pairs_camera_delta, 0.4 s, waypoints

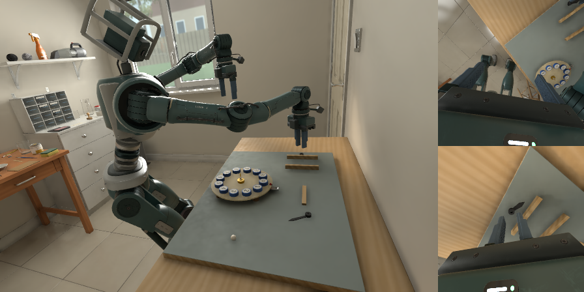R 346 -9 977, 13 93 34, 40 26 -88, 25. L 41 -221 1000, 13 93 36, 35 29 -89, 110. Base. Camera 453, -13 -93 -36

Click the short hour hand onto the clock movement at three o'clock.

R: position x=+1 y=+5 z=+2 | L: position x=+1 y=+5 z=+2 | base forward=+0 left=+0 turn_left=+0.0
